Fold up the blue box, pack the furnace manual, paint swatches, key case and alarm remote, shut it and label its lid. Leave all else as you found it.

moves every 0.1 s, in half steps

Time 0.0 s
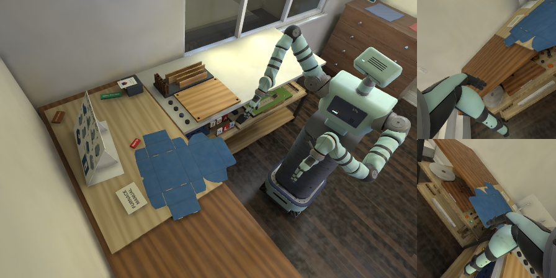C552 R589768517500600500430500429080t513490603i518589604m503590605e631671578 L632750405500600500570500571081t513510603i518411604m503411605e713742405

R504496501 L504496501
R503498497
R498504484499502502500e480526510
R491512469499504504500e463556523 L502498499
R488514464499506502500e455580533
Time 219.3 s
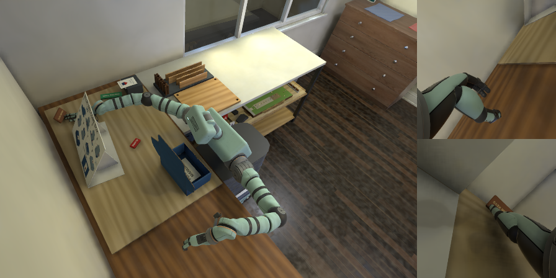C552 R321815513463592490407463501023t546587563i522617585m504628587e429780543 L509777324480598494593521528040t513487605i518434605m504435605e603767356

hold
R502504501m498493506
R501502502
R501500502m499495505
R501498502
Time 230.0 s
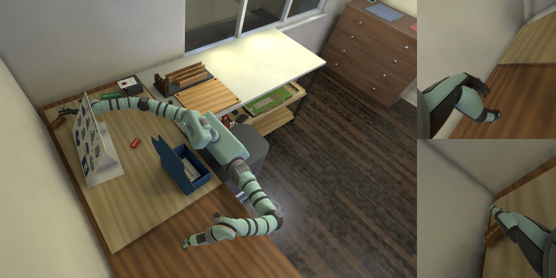C552 R306788500435500424432544558024t546587563i523621581m504627589e424783533 L508777325480598494593521528040t513487605i518434605m504435605e601773354

R481498499493506496500
hold
hold
hold
hold
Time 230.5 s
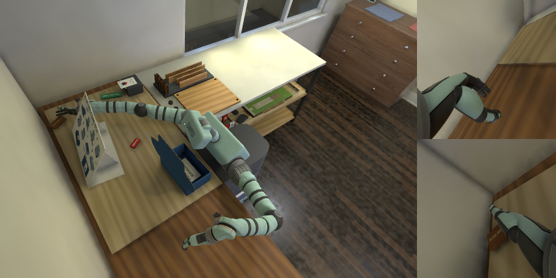C552 R303788500433499426434547559024t546587563i523621581m504626589e422784524 L509776325480598494593521528040t513487605i518434605m504435605e601773354

hold
R506498500
R506500500
R506502500
R507504502
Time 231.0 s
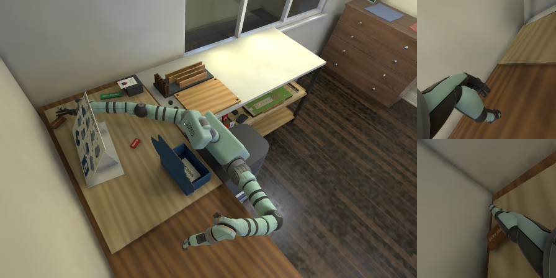C552 R303789500433499426434547559024t546587563i523621581m504626589e422785523 L509777325480598494593521528040t513487605i518434605m504435605e601773354

R507504502
R507502502
R506502500m500502497
R506504500m499503496
hold
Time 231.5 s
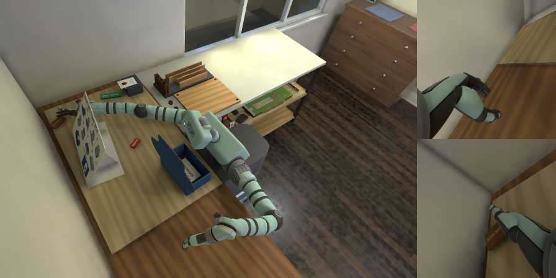C552 R303791500433499426434546559023t546587563i523621581m506626590e422786523 L509777325480598494593521528040t513487605i518434605m504435605e601773354

R506500500m497504495
R506500500m496504494
Rm496504494
R506498500m495504493
Rm495504493
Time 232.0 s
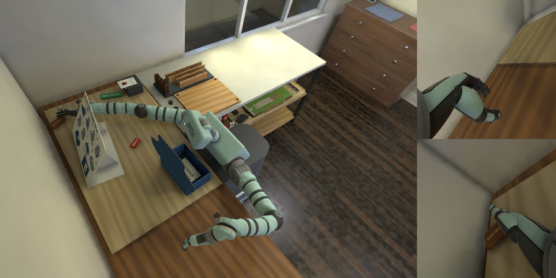C552 R303791500433499426434546559024t546587563i523621581m506627589e422786523 L509777325480598494593521528040t513487605i518434605m504435605e601773354

Rm494504492
hold
Rm493504492
Rm493505492
R507498504m492507490
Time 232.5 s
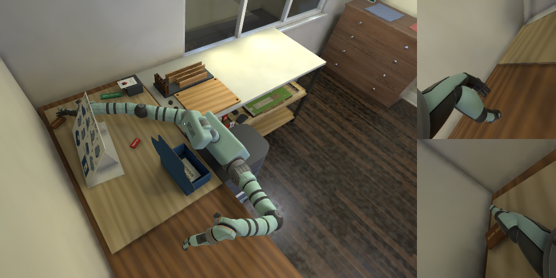C552 R303791500433498425433546559024t546587563i523621581m506627585e422786523 L509777324480598494593521529040t513487605i518434605m504435605e601773354

R512496505498500494500m492504494
R516496504497500490500m492503496
R516498506497500490500m491502498
R518498505497500488500
R518498503497500488500m490502498
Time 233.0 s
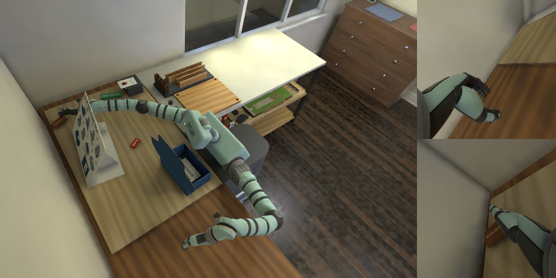C552 R306790500434502425435550558025t546587563i523621581m506629584e423784530 L509777325480598494593521528040t513487605i518434605m504435605e601773354

R518496503497502490500
R521498502499502490500m489502498
R525500501499502490500
R526500503498502492500m489502498
R524500504498500492500
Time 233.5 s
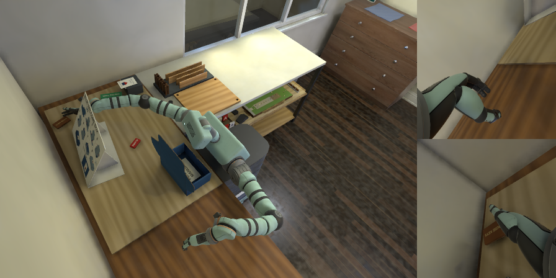C552 R311789501434505425438553558025t546587563i523621581m505629585e426780538 L509777325480598494593521528040t513487605i518434605m504435605e601773354

R524500504497500490500m489502497
R526500503497502490500m488502497
R526502503498502492500
R523502502498502492500
R515502502m488500498
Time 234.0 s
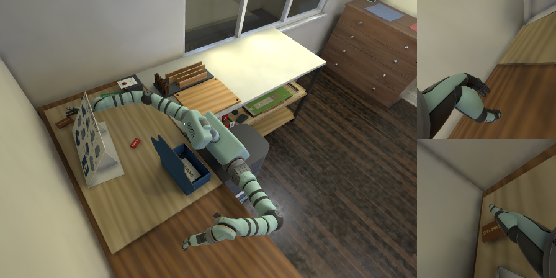C552 R316789501434508425441555559025t546587563i523621581m505629586e429778545 L509777325480598494593521528040t513487605i518434605m504435605e601773354

Rm488500499
Rm488501497
Rm487502495
R504500501496500495500m487499499
R502494501495500495500m487503494
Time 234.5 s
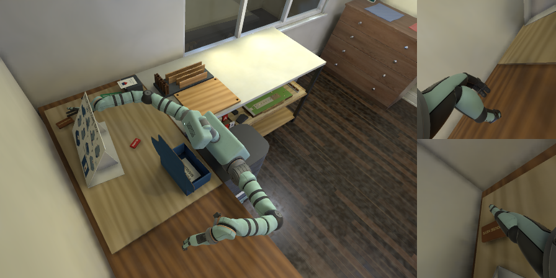C552 R316789502434509425441555558024t546587563i523621581m504627588e429777545 L509777325480598494593521528040t513487605i518434605m504435605e601773354

R501486504491500498500
R501482504491500498500m490504493
R501482504489500499500m492503493
R498486494486496502500m496503494
R494492487484494502500m500500498
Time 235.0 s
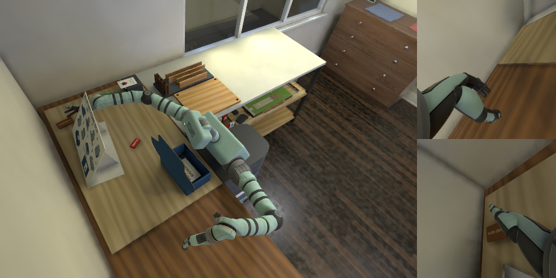C552 R315785501436501423439560551025t546587563i523621581m493630584e429777545 L509776325480598494593521528040t513487605i518434605m504435605e601773354

R493496483482494503500m502502496
R493496481482494503500m503500498
R493496481482494503500m503502495
R493496483483494505500m503501496
R493494481483494505500m500501497
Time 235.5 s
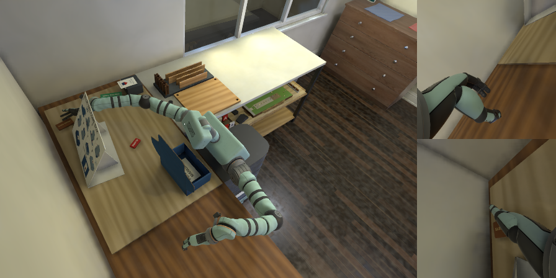C552 R312784496441486420434565537026t546587563i523621581m499631580e426782540 L509777325480598494593521528040t513487605i518434605m504435605e601773354

R493494481482492503500m501500501
R493496481482492503500m502499503
R493496483483494505500m502498503
R493494483483494505500m503498503
R496496485485494504500m503499502
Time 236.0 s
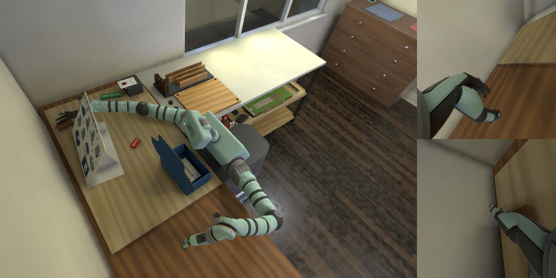C552 R309783491447473420430568523025t546587563i523621581m501630583e423788530 L509777325480598494593521528040t513487605i518434605m504435605e601773354

R499498490490498503500m502500502
Rm501499502
hold
R507496502500500500500
hold
hold
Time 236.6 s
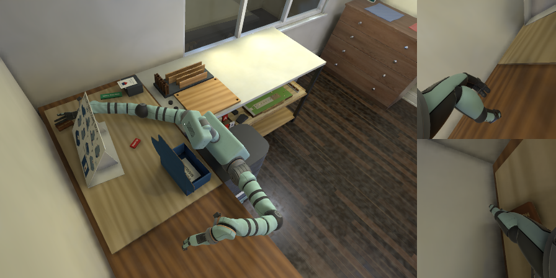C552 R309783490448469420429568519025t546587563i523621581m504629586e422789527 L509777325480598494593521528040t513487605i518434605m504435605e601773354

R506494498493500498500
R505494495486498496500
R504494493486498496500
R504496493488498495500
R505498496
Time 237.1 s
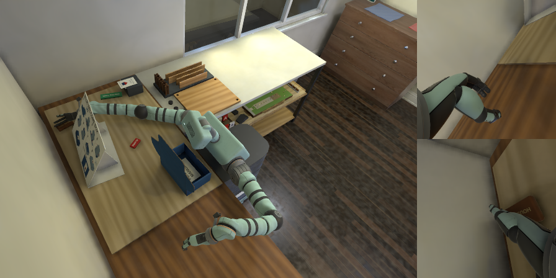C552 R308783489448464423431572512025t546587563i523621581m504629586e422788523 L509777325480598494593521528040t513487605i518434605m504435605e601773354

R506502500498500499500
R507504502
R506504500
R506504500501500498500m499500500
R506506500m499502498
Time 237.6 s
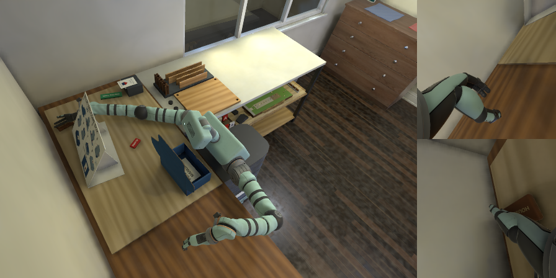C552 R308784489448463423432573511024t546587563i523621581m506627588e422789523 L509777325480598494593521528040t513487605i518434605m504435605e601773354

R504506501m497503497
R504506501
R506498500
Rm495505495
Rm494505494
